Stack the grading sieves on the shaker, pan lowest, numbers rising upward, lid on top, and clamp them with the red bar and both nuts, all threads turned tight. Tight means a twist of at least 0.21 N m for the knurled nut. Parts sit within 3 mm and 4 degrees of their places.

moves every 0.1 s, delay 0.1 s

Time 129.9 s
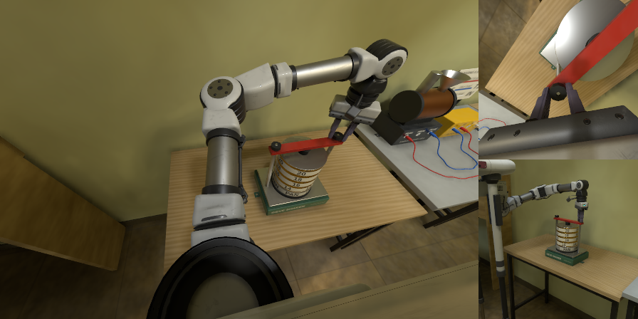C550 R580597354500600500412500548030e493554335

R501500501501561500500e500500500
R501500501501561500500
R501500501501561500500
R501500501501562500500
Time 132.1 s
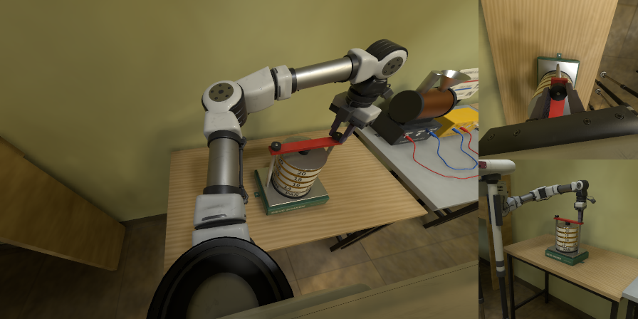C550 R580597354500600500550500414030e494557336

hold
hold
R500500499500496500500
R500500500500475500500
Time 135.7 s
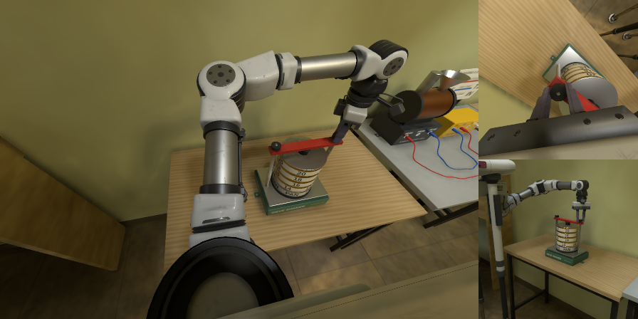C550 R580598354500600500450499413029e493546333

R500500501501561500500e500516505
R500500501501561500500
R501500502501561500500
R501500502501562500500
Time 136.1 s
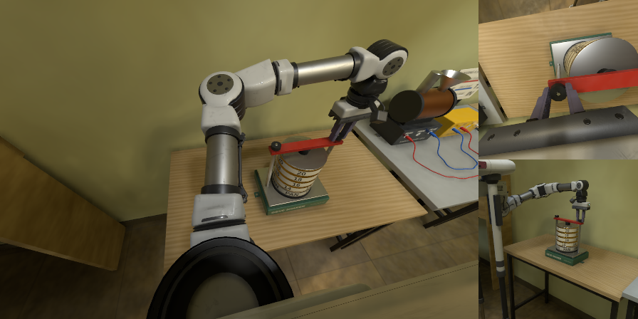C550 R580597354500600499402500482029e493552334

R501500502501562500500
R501500502501561500500
R501499502501561500500
R501500501501561500500e499496499
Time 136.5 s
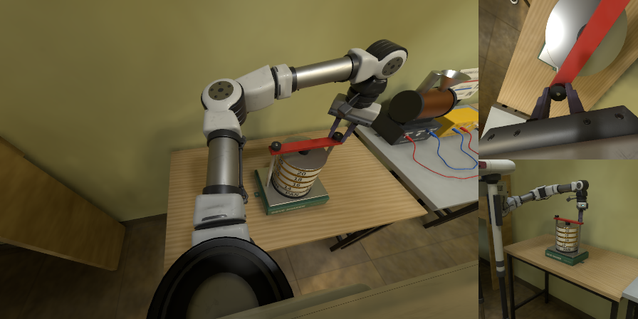C550 R580598354499600499425500566029e494556336

R501500501501561499500
R502499501501561499500
R502499501501561500500
R502500501501561499500e499495499
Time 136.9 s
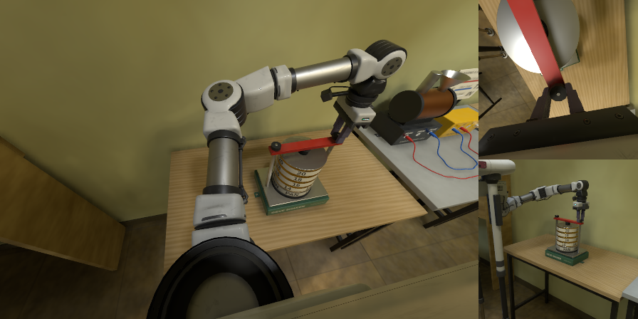C550 R579598354499600499505501600029e494557336

R502500501501561499500
R502500500501561499500
R502500500501561499500e501504501
R501500500501561499500e499496499
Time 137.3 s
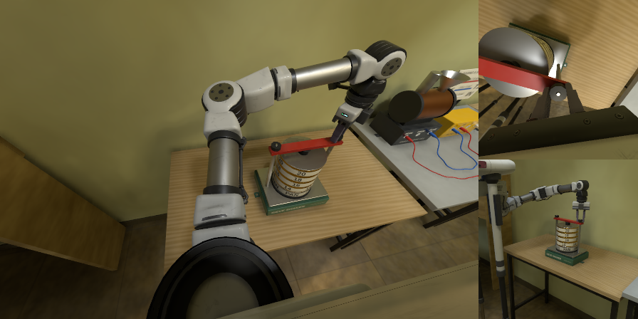C550 R580598354499600499581501559029e494557336

R501500500501561499500
R501500500501561499500
R501500500501561499500e499499500
R501500500501561499500e497492498
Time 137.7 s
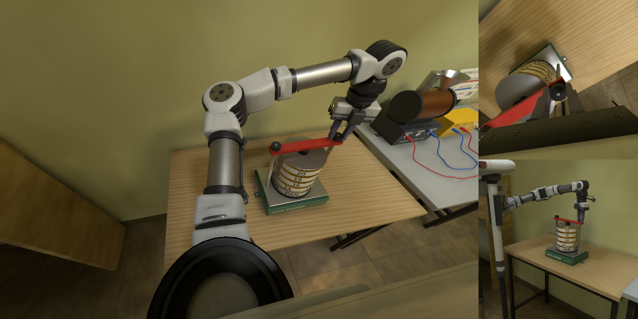C550 R580598354499600499596501474029e494558336

R501500500501557499500
R500500500501536499500
R500499500501514499500
hold
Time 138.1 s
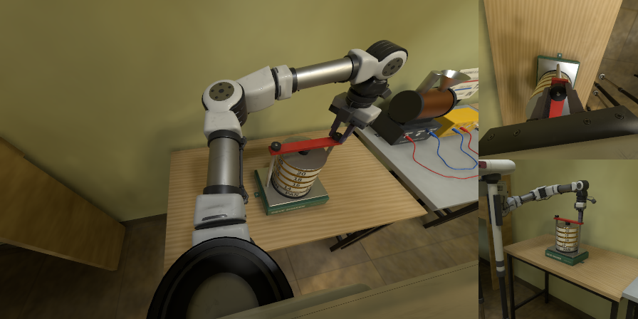C550 R580598354499600500553500415029e494556336

hold
R500499500500500499512
hold
hold
hold
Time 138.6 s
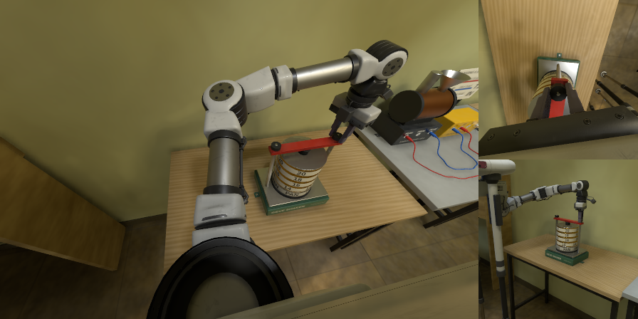C550 R580598354499600500550500414029e494557336

R500500500500496499500
R500501500500475500500
R500501500500452500500
R501500500500442499500
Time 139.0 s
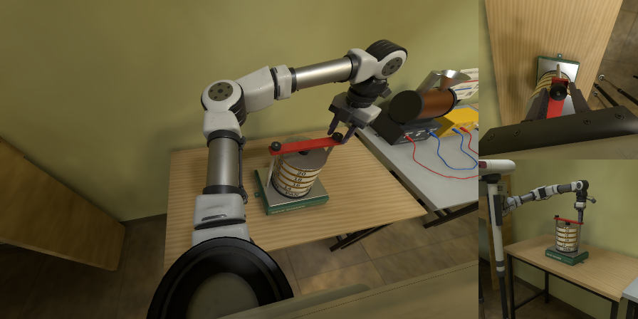C550 R580598354500600500563500422041e494556335

R500499500500440499500
R500500500499439500500
R500500500499439500500
R500500500500439499500
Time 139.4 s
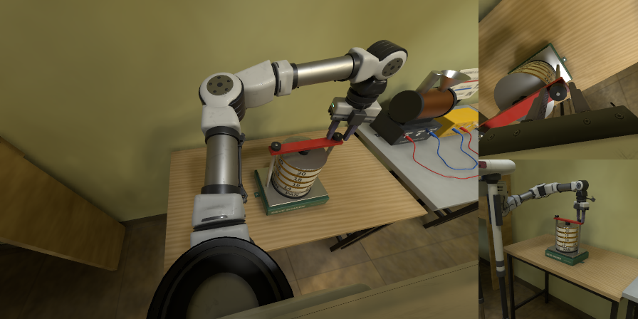C550 R580598354500600500600500498041e493552334

R500500500500439499500
R500500500499439499500
R500500500499440500500e500494498
R500500500500440500500e500500500
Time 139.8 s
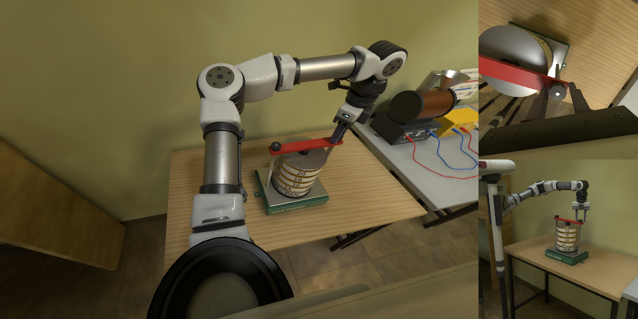C550 R580598354500600500564500577041e493546333

R500500500500439500500
R500500500500439499500e499501500
R500500500500439499500
R500501500499439500500e500501500
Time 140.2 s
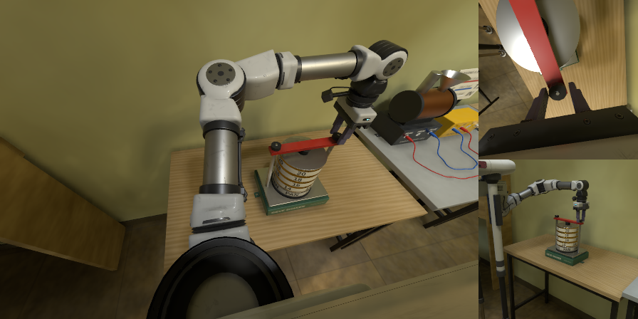C550 R580598354500600500480500598041e493546332

R500500500499439500500e500503501
R500500500500440500500
R500500500500440500500e499500500
R500499500500439499500e499502501
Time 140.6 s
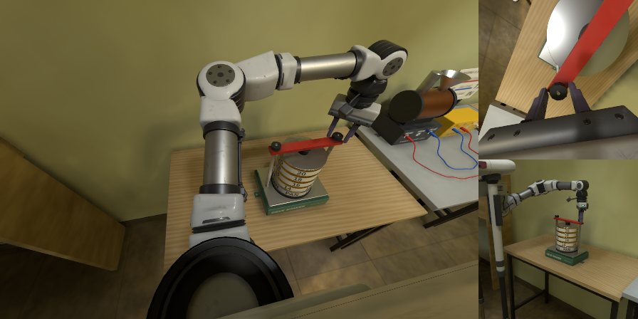C550 R580598354500600500411500546041e493545332

R500500500500439499500
R500500500500439500500e500500500
R500500499499439500500
R500501500499439500500e500495498
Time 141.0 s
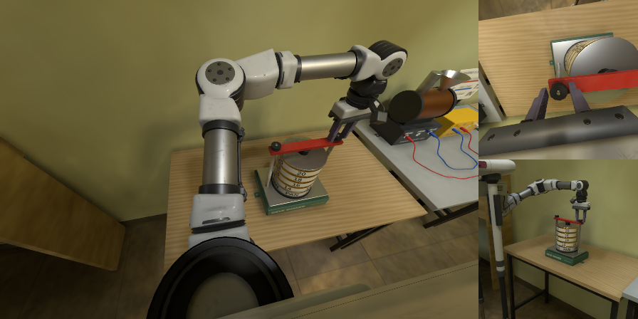C550 R580598354500600500409500459041e493545332

R499500501500443500460e500500500
R500499500500464500500e500507502
R500500500
R500500500500498500500
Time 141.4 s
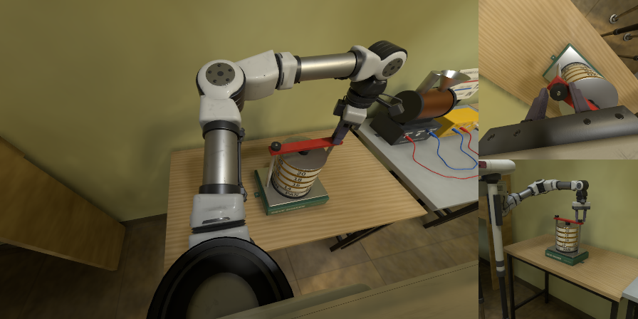C550 R580598354500600500459500409041e493546332

hold
hold
R501500501500504500500
R501500501500525500500
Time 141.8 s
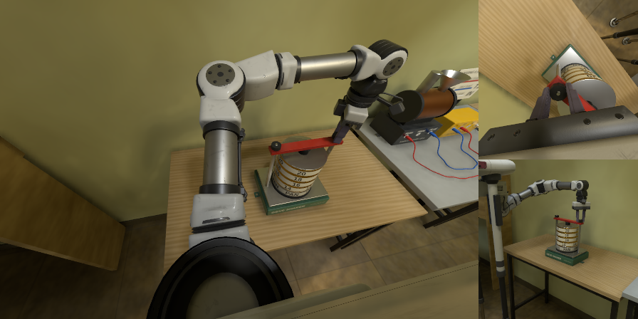C550 R580598354500600500463500407030e493546332

R501500501501548500500
R500500501501559500500
R501500501501561500500
R501500501501562500500
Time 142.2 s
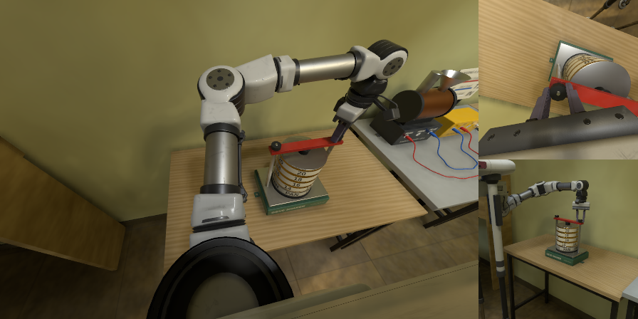C550 R580598354500600500419500442030e493549333

R501500501501562500500
R501500501501562500500e501514504
R501500501501561500500
R501500501501561500500
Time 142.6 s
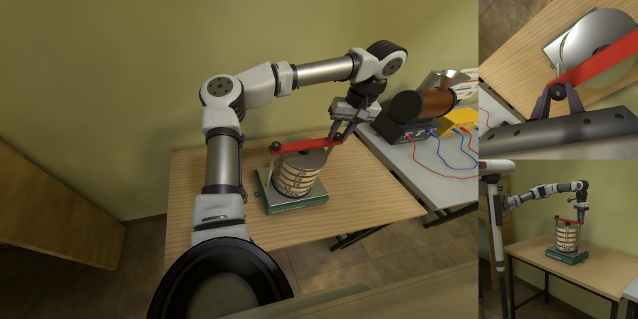C550 R580598354500600500404500527030e493554335

R501500501501562500500
R501500501501562500500e500495499
R501500501501562500500
R501500501501562500500
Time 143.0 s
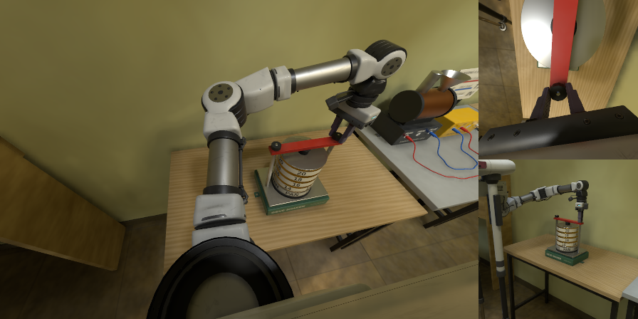C550 R580598354500600499461501592030e494556336

R501500501502562500500
R501500501502562500500e499496499
R501500501501561500500
R501500501501561500500
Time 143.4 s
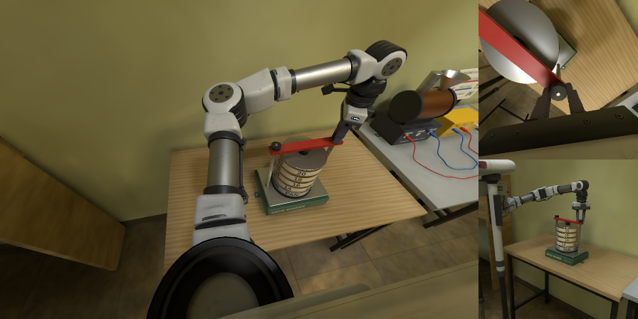C550 R580598354499600499548501588030e494557336

R501500501501562499500e500503501
R501500500501562500500e498493498
R501500500501561500500
R501500500500561500500
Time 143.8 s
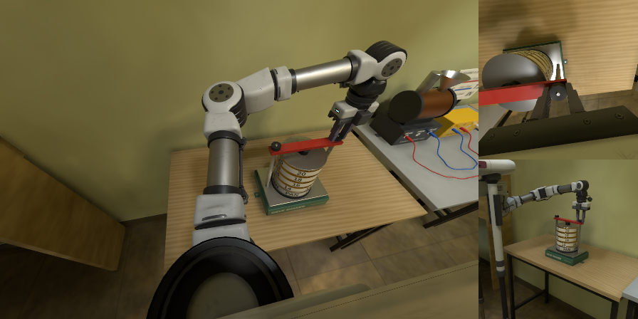C550 R580598354499600500598501518030e494556336

R501500500500561500500e501504501
R501500500500561500500e499495499
R501500501501557500500
R501500501501536500500
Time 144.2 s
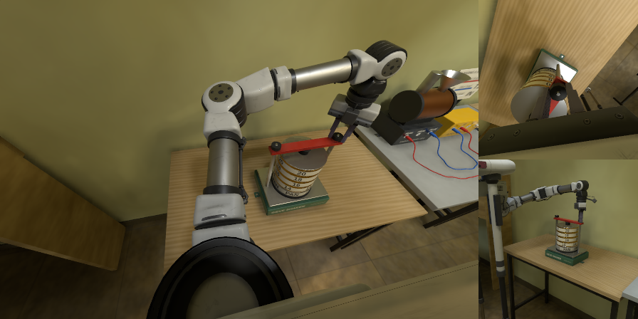C550 R580598354500600500575500434030e494557336

R501500501501514500500
hold
hold
R501500501501499500511
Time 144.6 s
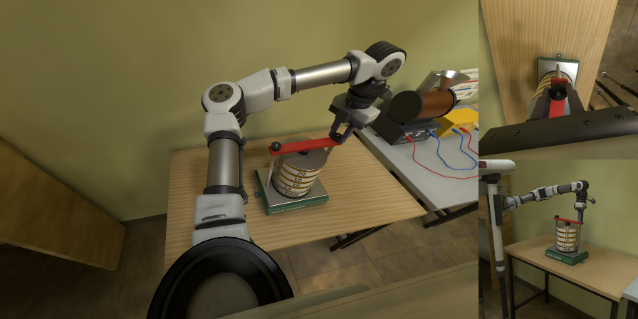C550 R580598354500600499550500413030e494557336

hold
hold
hold
R500500500500496500500
R499500499500476500500
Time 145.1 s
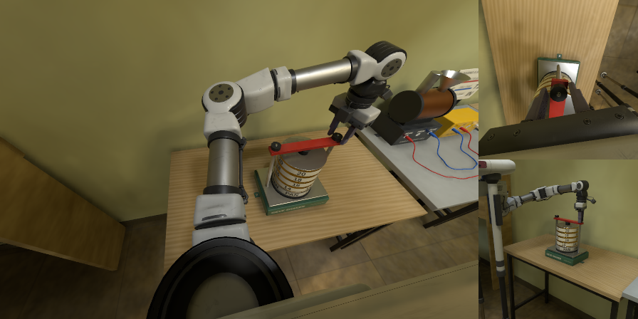C550 R580598354500600500550500414041e494557336

R499500500500454500500
R500500500500443500500
R500500500499440499500
R500500500499440499500
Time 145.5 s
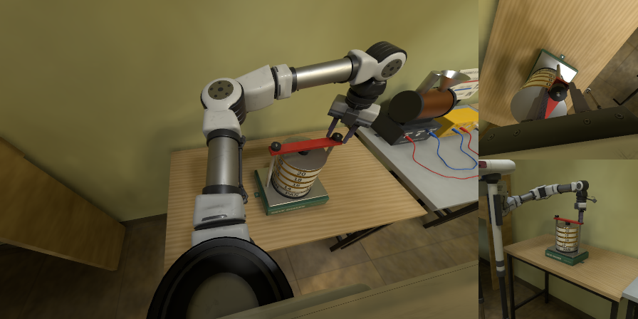C550 R580598354500600500588500453041e494555335

R500500500500441500500
R500499500500441500500e500484495
R500500500500441499500
R500500500499440499500
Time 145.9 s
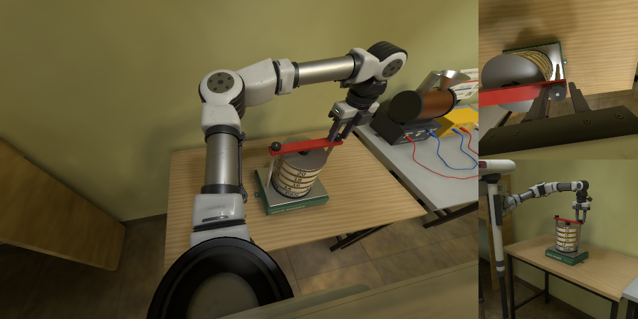C550 R580598354500600500592500538041e493549334

R500500500499440500500
R500500500500441500500e499499499
R500500500500441500500
R500500500500441499500e499504501
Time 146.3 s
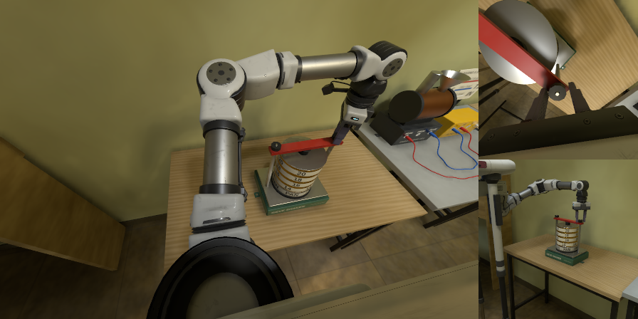C550 R580598354500600500530500596041e493545332

R500499500500441499500e499502501
R500500500499440499500
R500500500500440500500e500502501
R500500500500441500500
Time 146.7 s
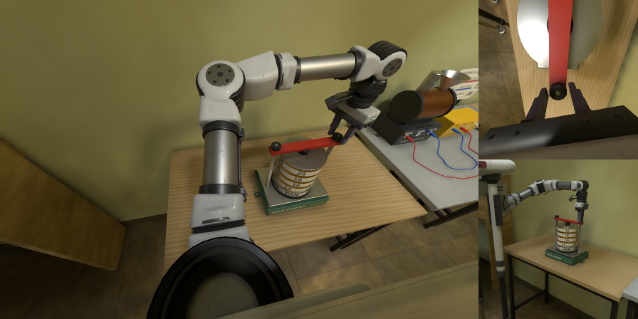C550 R580598354500600500445500584041e493545332

R500501500499441500500e501503501
R499500500500440500500e500503501
R500500499500440500500
R500500500500441499500e499500500
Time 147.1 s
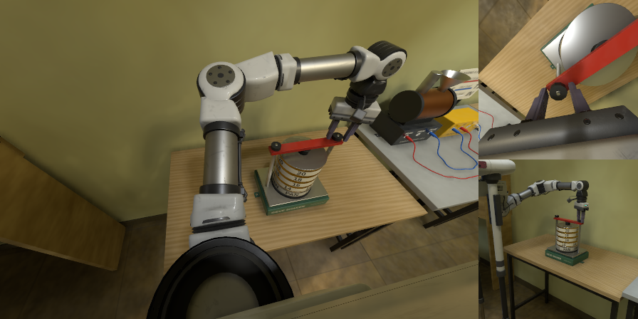C550 R580598354500600500401500512041e493547333

R500500500500445499460
R500500500500465500500e500500500
R500500501500487500500
hold
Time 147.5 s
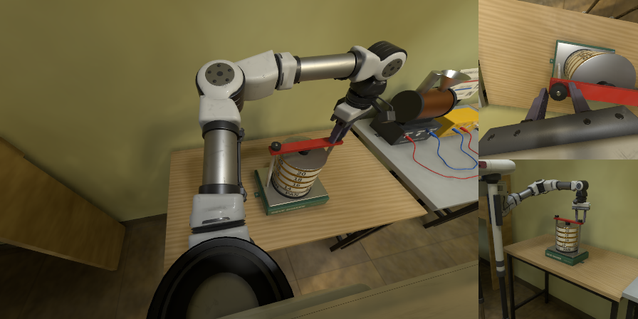C550 R580598354500600500418500442041e493546332

R500500500
R501500501500500500500
R501500501500504500500
R501500501500524500500
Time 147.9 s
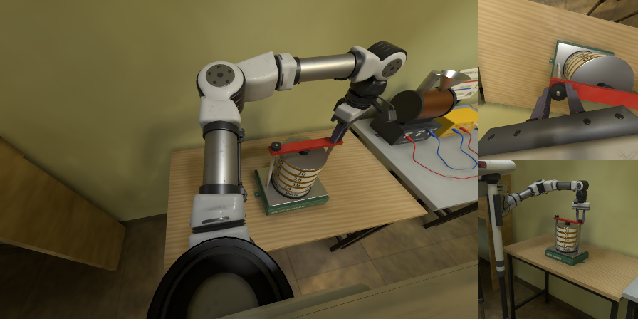C550 R580598354500600500419500441029e493546332

R501500501500546500500
R501500501500557500500
R501500501501559500500
R501500501501559500500
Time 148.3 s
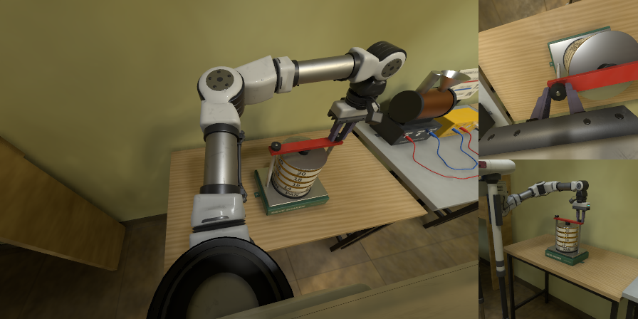C550 R580598354500600500400500492029e493549334

R501500501501559500500
R501499501501560500500
R501499501501560500500
R501499501501559500500
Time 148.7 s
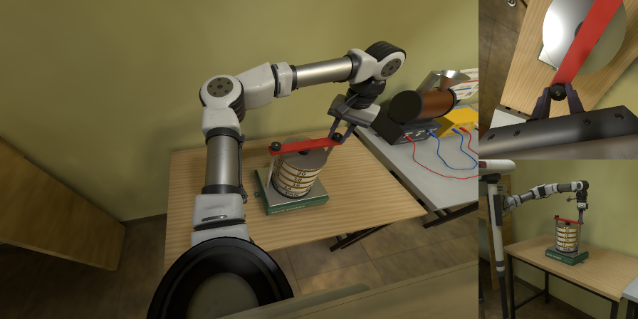C550 R580598354500600499421501562029e493554335

R501499501502559500500e502512503
R501499501502560500500e501505501
R501499501502560500500e500496499
R501499501502559500500
